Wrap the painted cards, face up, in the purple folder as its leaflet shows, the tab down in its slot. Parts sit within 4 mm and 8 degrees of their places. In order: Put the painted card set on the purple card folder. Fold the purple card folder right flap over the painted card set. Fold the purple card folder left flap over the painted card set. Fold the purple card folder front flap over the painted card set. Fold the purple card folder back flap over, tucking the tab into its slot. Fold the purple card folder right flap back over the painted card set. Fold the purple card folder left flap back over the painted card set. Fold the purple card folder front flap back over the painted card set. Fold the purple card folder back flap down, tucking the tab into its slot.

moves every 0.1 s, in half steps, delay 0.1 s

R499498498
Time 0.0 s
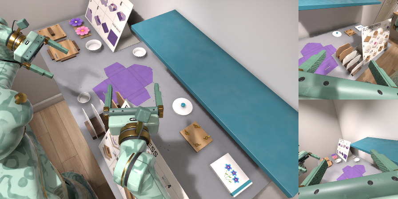C556 R496605332493507599600499507110e527659243 L426636379586549484479503402110e350671412

B501499499
L499498498 B505495498
B510490496
R504502499 B514485494
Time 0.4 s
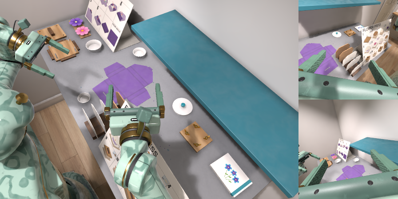C556 R498605332493507599600499507110e528659243 L428636378586549483479503402110e352671412

B517481492
B520478491
B522476490
B523476490
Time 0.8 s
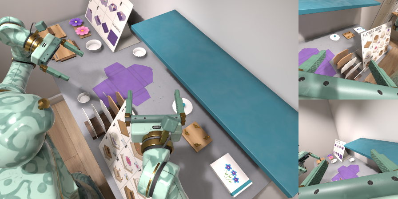C556 R511605327496507600600499504110e538659238 L443636376585549481476503403110e366671411

B523476490
B521477490
B518481492
B515484493
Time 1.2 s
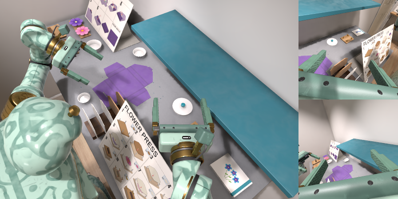C556 R527605322499507600600499501110e551659232 L461636372584549478473503404110e385671410

B511489495
B506494498
hold
hold
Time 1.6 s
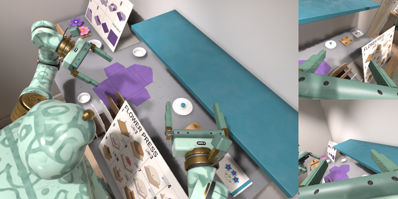C556 R534605320500507600600499500110e557659229 L467636371584549477472503404110e394671410

hold
hold
hold
hold
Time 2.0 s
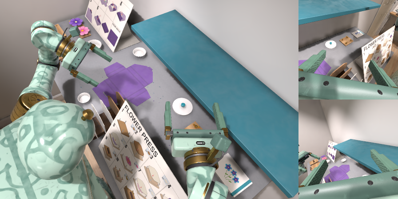C556 R533605320500507600600499500110e558659229 L467636371584549478472503404110e394671410

R513504490489506496500 L507508502509500518500
R531510481477514490500 L516518508517500538500e499410518
R552516457465522484500 L518520514523500546500e529404518
R571520435454530483500 L518522519527500550500e552410515
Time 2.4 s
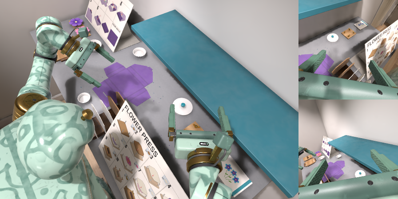C556 R538607317508519598600493493110e557654225 L469639372573566482471506404110e394661412

R579516406449534484500 L517524522529500553500e563416509
R577512384452534487500 L515524526532500554500
R567510372458532492500 L512524531532502551500
R555510366466528496500 L511524537533504548500
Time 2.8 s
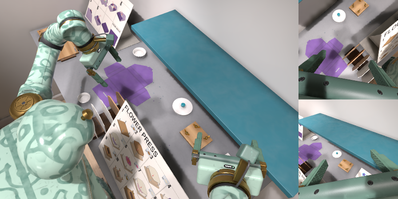C556 R555611295534549580594477475110e552640209 L473645378541591500466515407110e406642414

R542514366473522501500 L512524544534504544500
R534522365478520504500 L508526549535506539500e514426479
R525532369485514507500 L503526553530510532500e500436480
R514544372492508509500 L501526557528512526500e496450482
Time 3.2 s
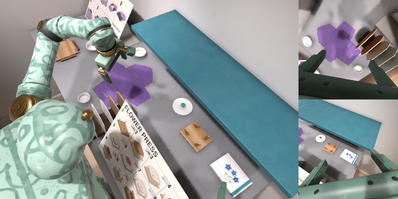C556 R564615265544563564590472465110e541638191 L476651388510597522456525414110e412627410

R509564384497500510500 L503530559525514519500e494472489
R508582400500492510500 L501534560521514511500
R504602431502482509500e386538435 L500538558516516505500
R505618461502472506500e408540457 L501540557513518500500
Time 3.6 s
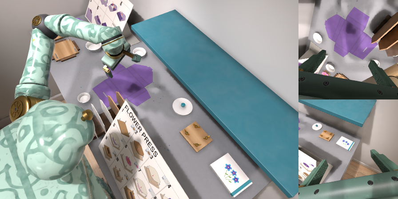C556 R566631241537567564592478469110e518646170 L476658401501592538444532424110e411620408

R514622499501462502500e456528483 L502544552506518495500
R519620531497456500500 L504548545501520492500
R523612558492456499500 L507552538494520489500
R525604574486458498500 L507554532489518486500
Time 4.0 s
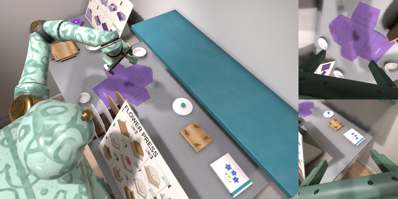C556 R570657243516567573598479497110e507652165 L477668412510591540435537434110e404629411

R524600586482460499500 L512556521483516485500
R520594591478462502500 L514558512480516488500
R514592593475466504500 L520558502477516487500
R505592595472470504500 L523558494474512490500
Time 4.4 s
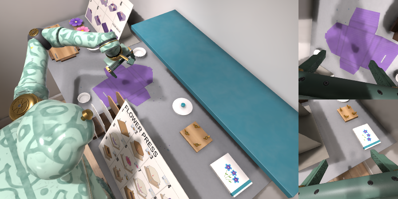C556 R575679262494576564594482530110e525649174 L480681417523594526430535438110e397639412

R498594595468474505500 L525560486469510493500
R496590592468480505500e585504606 L527558476469510496500
R506574586472486504500e572502609 L531556471469508499500
R526552579480490500500e559504609 L531552465467506500500
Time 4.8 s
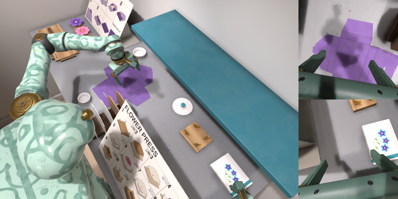C556 R575700282480588543587496549110e545650194 L486694413528596503426524437110e397646413

R547532570490494500500e544504595 L530550464470504503500
R562512560 L530544464474504505500
R570504557499500498500 L529538465477504506500
R567502557 L524532469479502506500
